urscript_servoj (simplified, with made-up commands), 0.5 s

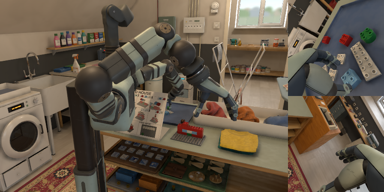R joints 170 59 50 103 84 -19 -53, 435 -355 442, 0 0 -100, 100 0 0, 81, tips 13 -10 103, 18 89 104, 3 90 105, -11 90 102. L joints 108 43 -21 67 37 -37 75, 275 675 55, -2 -1 -100, 82 -57 -1, 44, tips 13 -11 104, 20 -67 105, 5 -68 105, -8 -34 55. Torso joints 795. Base. Camera 311 -975 701, -12 94 -31, 99 12 -2
right: servoj([2.9661, 1.0348, 0.8726, 1.8000, 1.4641, -0.3396, -0.9183])
right: rq_move(0)
right: set_thumb([0.013, -0.010, 0.103])
right: set_index([0.018, 0.089, 0.104])
right: set_middle([0.003, 0.090, 0.105])
right: set_ring([-0.011, 0.090, 0.102])
left: servoj([1.8886, 0.7591, -0.3742, 1.1746, 0.6405, -0.6384, 1.3167])
left: rq_move(116)
left: set_thumb([0.013, -0.011, 0.104])
left: set_index([0.020, -0.067, 0.105])
left: set_middle([0.005, -0.068, 0.105])
left: set_ring([-0.008, -0.034, 0.055])
set_torso([0.795])
set_base([0.000, 0.000, 0.0000])

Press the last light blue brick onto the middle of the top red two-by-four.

left: servoj([1.8890, 0.7562, -0.3719, 1.1787, 0.6418, -0.6359, 1.3191])
left: rq_move(114)
left: set_index([0.020, -0.068, 0.105])
left: set_middle([0.005, -0.067, 0.105])
set_base([0.000, 0.000, -0.0001])
